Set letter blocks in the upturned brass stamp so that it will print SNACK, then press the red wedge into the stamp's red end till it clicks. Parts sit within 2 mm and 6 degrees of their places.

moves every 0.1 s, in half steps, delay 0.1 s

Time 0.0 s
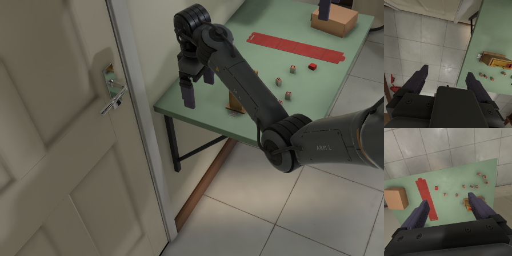C546 R583672531500600500451500413094e652577529 L487686463500600500549500587094e534657391

hold
B501499503
B502498511
B504496523
B507494534
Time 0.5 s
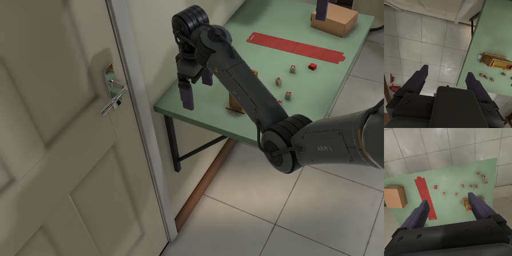C546 R580672531500600500453500412094e650577530 L485686461500600500547500588094e534657390

B509492544
B511491553
B513490561
B514489566
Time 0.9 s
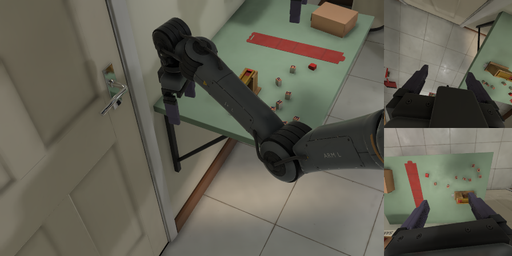C546 R557672531500600500467500406094e629577539 L474686448500600500534500594094e533657385

B515488571
B516487574
B516487576
B516488576
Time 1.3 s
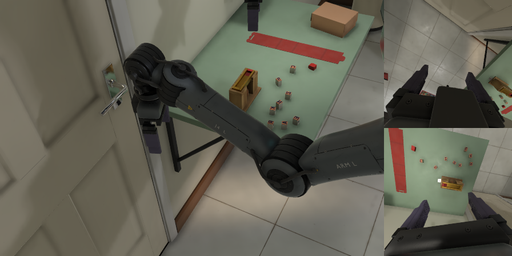C546 R524672524500600500488500401094e592577548 L461686424500600500512500599094e532657377

B515488574
B514488570
B513489564
B512490557
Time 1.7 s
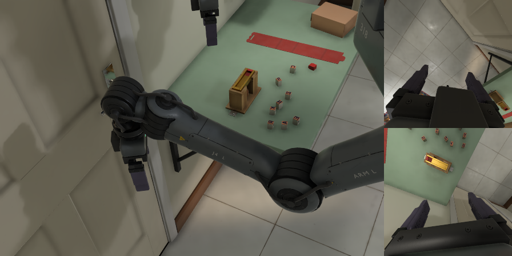C546 R492672510500600500511500401094e553577548 L454686398500600500489500599094e534657368

B510492549
B508493540
B506495530
B504497519
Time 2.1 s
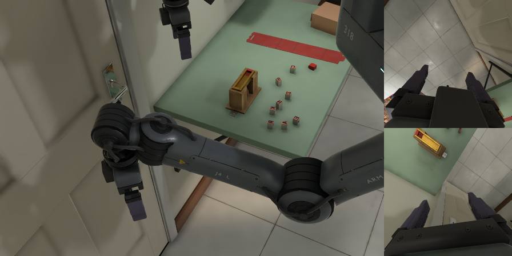C546 R475672497500600500525500403094e527577543 L452686381500600500475500597094e536657362

B502499508
hold
hold
hold
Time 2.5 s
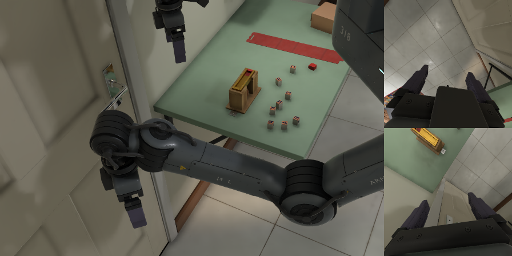C546 R472672494500600500527500404094e521577542 L452686378500600500473500596094e537657361

hold
R524518503500490500460e514502510
R549536507500480500460e527506517
R569548510500474500460e531516520
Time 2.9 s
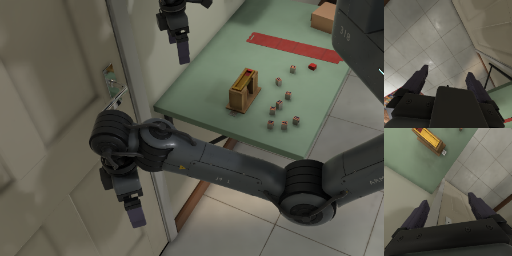C546 R475675495500600500533500405094e522577542 L452686378500600500473500596094e537657361

R577556511500470500500e536522523
R580558509500468500500e536506519
R583558509500468500460e523484505
R583558512500468500463e514474500
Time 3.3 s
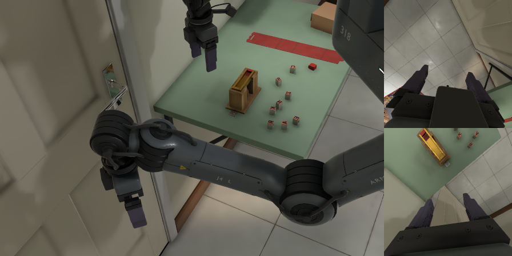C546 R492687497499600500554500416064e530580547 L452686378500600500473500596094e537657361

R584558514502468499500e502482496
R583560512500468497500e499494498
R583560512499466498500e501504502
R581558511500466500500
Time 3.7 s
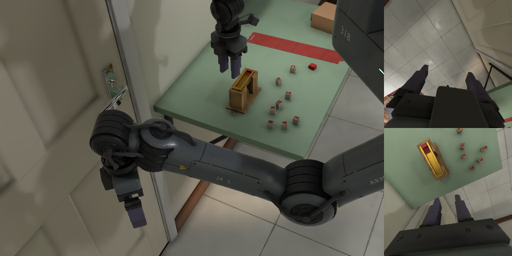C546 R508699499500600500571500429034e531577546 L452686378500600500473500596094e537657361

R581556511500468500500
R580558509500468500500
R579560510500468500500
R574566511500470500500
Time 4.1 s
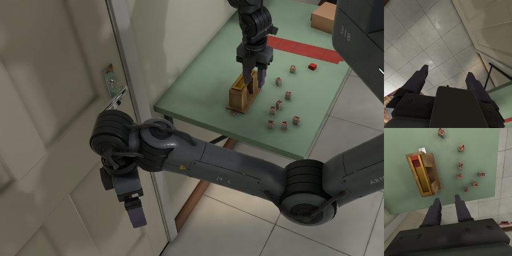C546 R529714501500600500588500452034e532582548 L452686378500600500473500596094e537657361

R567570511500474500500
R548566505500482500500
R527554503500488500500
R510530500
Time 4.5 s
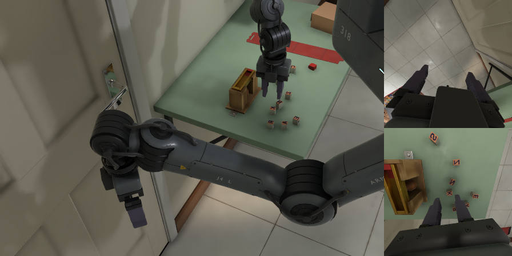C546 R541728503500600500595500468034e535595550 L452686378500600500473500596094e537657361

R503510500
hold
hold
R499524498
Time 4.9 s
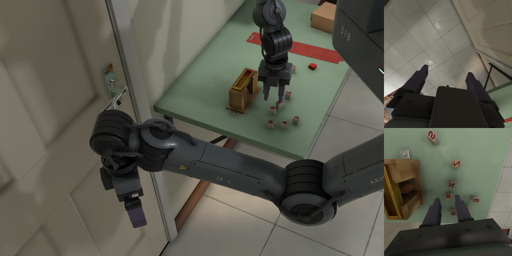C546 R542731503500600501595500469034e536600551 L452686378500600500473500596094e537657361

R499550498
R499556498
R499546498
R497526500
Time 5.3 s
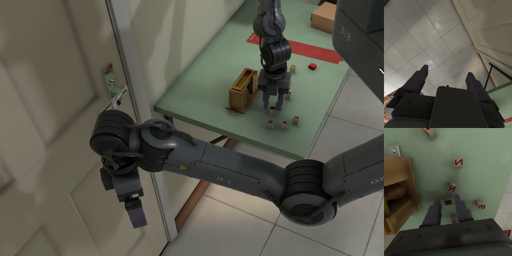C546 R542741503500600500595500469034e539608551 L452686378500600500473500596094e537657361

R500508500
hold
hold
R500500500500500500466
hold
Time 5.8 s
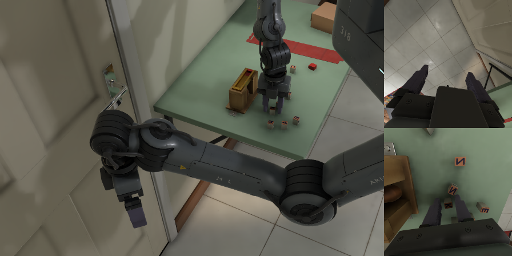C546 R542743503500600500595500469034e540612551 L452686378500600500473500596094e537657361

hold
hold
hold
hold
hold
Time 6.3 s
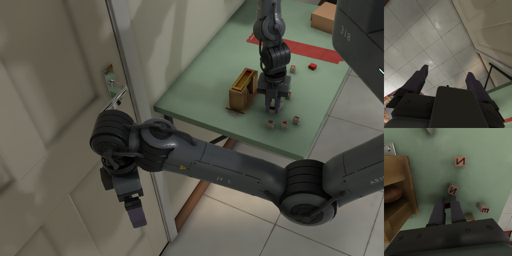C546 R542743503500600500595500469017e540612551 L452686378500600500473500596094e537657361

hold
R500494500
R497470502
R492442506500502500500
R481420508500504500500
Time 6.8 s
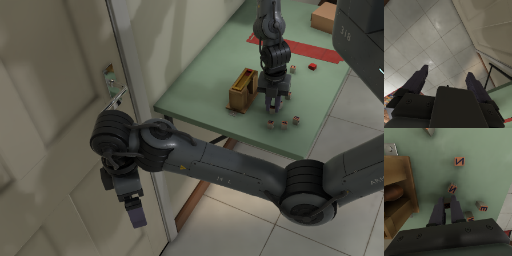C546 R542740503500600500595500469017e539609551 L452686378500600500473500596094e537657361

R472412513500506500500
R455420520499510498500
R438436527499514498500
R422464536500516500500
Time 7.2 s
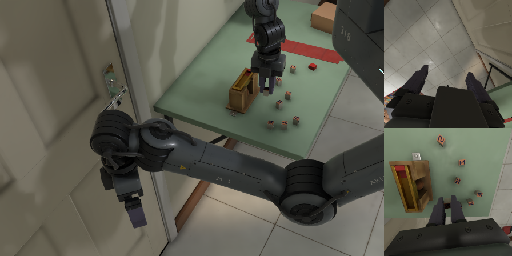C546 R535722506500600500593500464017e533588549 L452686378500600500473500596094e537657361

R417488539500518500500
R432508532500516500500
R452518522500510500500
R475514510
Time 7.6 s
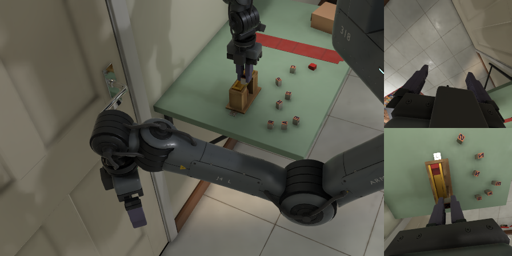C546 R519718514501600500588499453017e532582548 L452686378500600500473500596094e537657361

R492506503501502502500
hold
hold
hold
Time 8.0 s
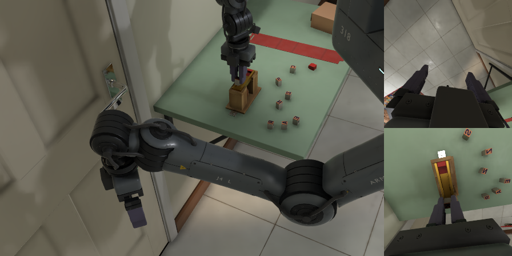C546 R516720515500600500587500451017e532584548 L452686378500600500473500596094e537657361

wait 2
R502504499
R502508499
R502510499
R500508500
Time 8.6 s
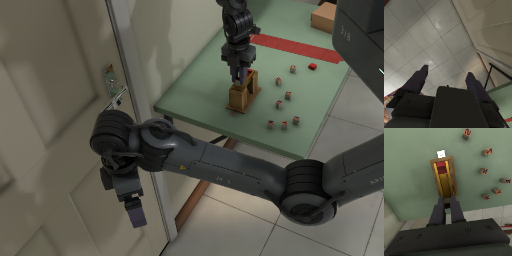C546 R516721515500600500587500451017e532585548 L452686378500600500473500596094e537657361

R500508500
R499508498
R499508498
R500506500
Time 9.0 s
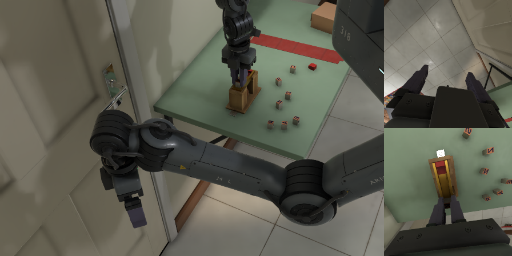C546 R516723515500600500587500451017e533587549 L452686378500600500473500596094e537657361

hold
R500500500
hold
hold
R500500500500500500517
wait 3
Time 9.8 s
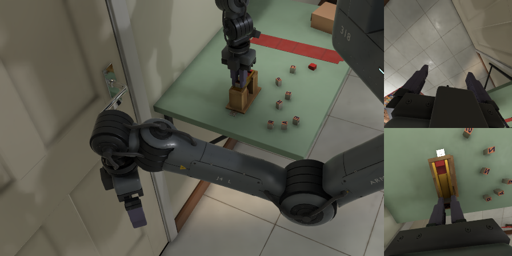C546 R516723515500600501587500451017e533588549 L452686378500600500473500596094e537657361

hold
hold
hold
hold
R504484502
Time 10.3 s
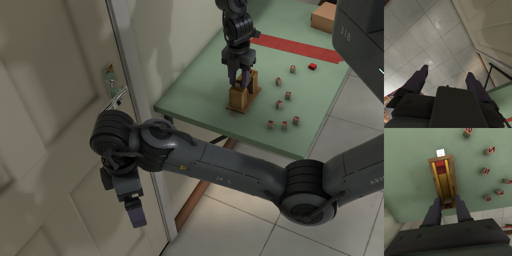C546 R516724515500600500587500451034e533588549 L452686378500600500473500596094e537657361

R511454509
R529444526
R555456546500498500500
R576474561
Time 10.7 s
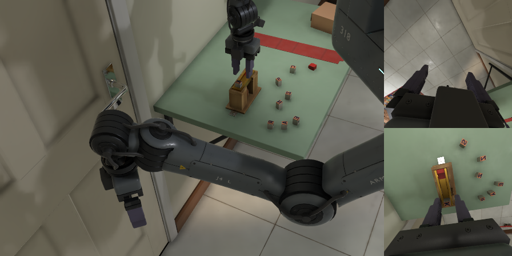C546 R521715519500600501587500451034e532577547 L452686378500600500473500596094e537657361

R582492567497498500500
R582506567
R582518567500498500500
R580530563
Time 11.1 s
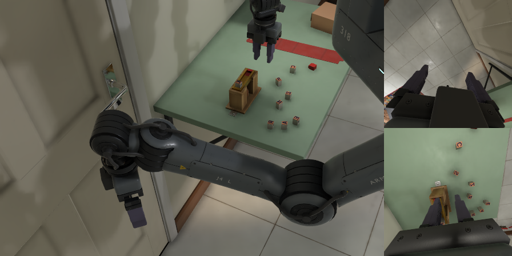C546 R539714534500600500588500452034e532568544 L452686378500600500473500596094e537657361

R576542561500498500500
R572550559
R574554558
R567548553500498500500
